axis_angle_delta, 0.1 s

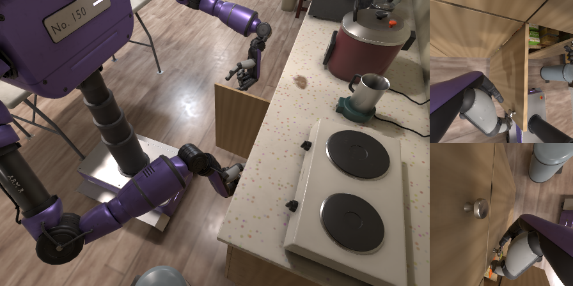R 757 -3 649, 59 73 -35, 0 -42 -91, 34, tips 26 40 218, 27 124 220, 11 76 130, -17 70 116, -37 69 105. L 474 534 675, -64 -68 -36, -53 5 85, 35, tips 26 -40 218, 27 -125 220, 11 -77 124, -17 -70 112, -37 -68 102. Camera 830 -539 1604, -24 54 -80, 92 39 -2

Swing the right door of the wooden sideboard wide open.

right position: 0.0 0.0 0.1; index: 0.0 0.0 0.0; middle: 0.0 0.0 0.0; little: 0.0 0.0 0.0
left position: 1.0 1.1 0.6; rotation: 0.85 -0.22 -0.48 0.4; gripper: 3.5; thumb: 0.0 0.0 0.1; index: 0.0 0.0 -0.1; middle: 0.0 0.0 0.4; ring: 0.0 0.0 0.4; little: 0.1 -0.1 0.2
